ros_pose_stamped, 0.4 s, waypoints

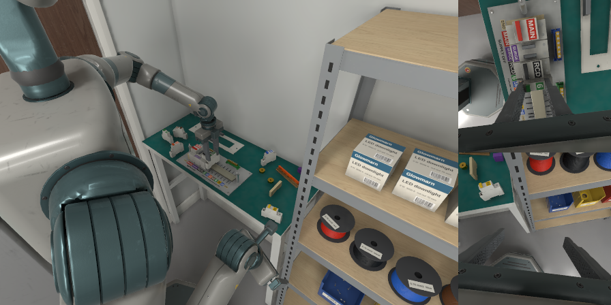R 373 -161 133, 46 12 -88, 3 -99 -12, 128. L 463 408 81, 0 0 -100, 94 33 0, 43. Base. Camera 122 -442 883, 34 67 -66, 87 -49 -5
right_pose: {position: {x: 0.3725, y: -0.1614, z: 0.1328}, orientation: {x: -0.969, y: 0.000, z: -0.239, w: 0.060}}
right_gripper: {position: 0.1280}
left_pose: {position: {x: 0.4627, y: 0.4079, z: 0.0814}, orientation: {x: -0.579, y: -0.815, z: 0.000, w: 0.001}}
left_gripper: {position: 0.0431}
base: {forward: 0.0000, left: 0.0000, turn_left: 0.000}

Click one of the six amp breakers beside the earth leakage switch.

right_pose: {position: {x: 0.3728, y: -0.1616, z: 0.1327}, orientation: {x: -0.969, y: 0.000, z: -0.239, w: 0.061}}
left_pose: {position: {x: 0.4619, y: 0.4106, z: 0.0634}, orientation: {x: -0.579, y: -0.815, z: 0.001, w: 0.000}}
left_gripper: {position: 0.0314}
base: {forward: 0.0000, left: -0.0002, turn_left: 0.000}
